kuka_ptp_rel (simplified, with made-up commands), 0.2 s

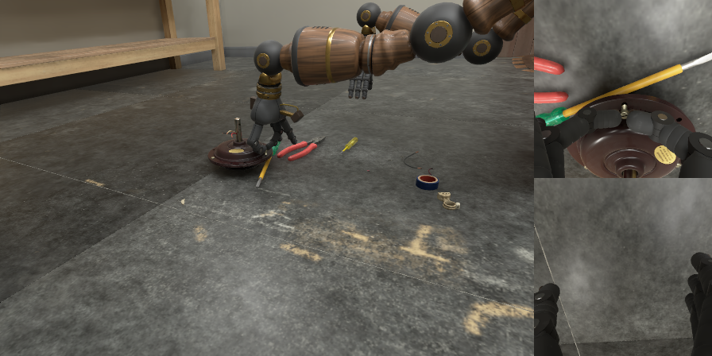R joints 32 0 79 0 -111 -90, 619 -237 120, 0 0 -100, 0 100 0, 126, tips 0 -75 145, 23 74 147, 0 74 147, -23 74 147. L joints 48 3 40 4 -80 -102, 729 259 55, 14 -4 -99, 17 99 -2, 4, tips 0 13 129, 23 -94 137, 0 -9 130, -23 -87 141. Torso joints 32. Camera 289 977 374, 47 -77 -43, -86 -50 -6

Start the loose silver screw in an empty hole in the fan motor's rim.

L: PTP_REL {A1 0.28, A2 -0.05, A3 -0.91, A4 -0.04, A5 0.63, A6 -0.02}
L: GRIP(0.3)
